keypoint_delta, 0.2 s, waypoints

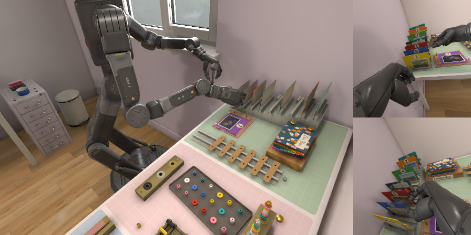R 274 517 845, 61 46 65, 72 1 -69, 10, tips 15 29 124, 15 64 126, 6 43 74, -10 41 66, -21 40 59. L 170 528 1062, 5 93 -37, -94 18 30, 31, tips 15 -24 124, 21 -70 125, 4 -69 125, -12 -70 122, -28 -72 109. Base. Camera 644, -4 60 80, 100 7 0

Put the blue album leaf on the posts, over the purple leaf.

R498503505513490496504492500t500501500i500500500m500500500r500500500l500500499 L500500500i500500500m500500500l500500500 B500500500
